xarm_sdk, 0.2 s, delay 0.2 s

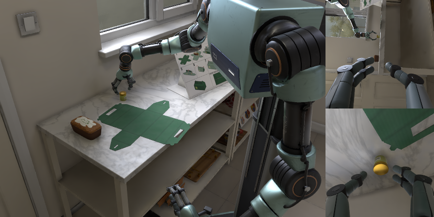R 414 -635 65, 11 -29 -95, 94 35 0, 57, tips 0 -38 146, 12 37 147, -12 37 147. L 290 78 0, 27 -96 0, 0 0 -100, 24, tips 0 21 146, 12 -20 147, -12 -20 147. Base. Camera 451 734 748, -16 -84 -51, -98 18 1
right.set_servo_cartesian([414.1, -634.8, 64.8, 179.8, 17.9, 110.4])
right.set_gripper_position(386)
right.move_thumb(0.0, -37.6, 145.6)
right.move_index(11.5, 36.7, 146.5)
right.move_middle(-11.5, 36.7, 146.5)
left.set_servo_cartesian([290.4, 78.2, -0.1, -90.1, -0.2, -164.4])
left.set_gripper_position(164)
left.move_thumb(0.0, 21.5, 145.7)
left.move_index(11.5, -19.9, 146.6)
left.move_middle(-11.5, -19.9, 146.6)
base.move(0.0, 0.0, 0.0)

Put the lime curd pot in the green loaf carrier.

right.set_servo_cartesian([414.9, -635.3, 35.8, 180.0, 18.0, 110.2])
right.set_gripper_position(318)
right.move_thumb(0.0, -33.1, 145.6)
right.move_index(11.5, 32.2, 146.5)
right.move_middle(-11.5, 32.2, 146.5)
left.set_servo_cartesian([290.3, 78.2, -0.1, -90.0, -0.3, -164.4])
left.set_gripper_position(166)
left.move_thumb(0.0, 21.8, 146.1)
left.move_index(11.5, -20.1, 147.0)
left.move_middle(-11.5, -20.1, 147.0)
base.move(-0.2, -0.1, 0.0)
